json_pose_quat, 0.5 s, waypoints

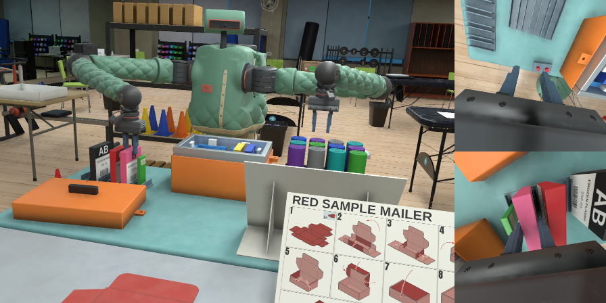R 793 -86 150, 0 0 -100, 3 -100 0, 28. L 561 600 272, 0 0 -100, 13 -99 0, 40. Camera 2077 763 586, -91 -32 -27, -34 94 5
{"right": {"position": [0.793, -0.086, 0.150], "rotation": [0.001, -1.000, -0.014, -0.001], "gripper": 0.028}, "left": {"position": [0.561, 0.600, 0.272], "rotation": [0.001, -0.998, -0.065, -0.001], "gripper": 0.040}}

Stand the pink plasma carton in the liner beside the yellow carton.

{"right": {"position": [0.786, -0.071, 0.325], "rotation": [0.002, -1.000, -0.014, -0.002], "gripper": 0.000}}
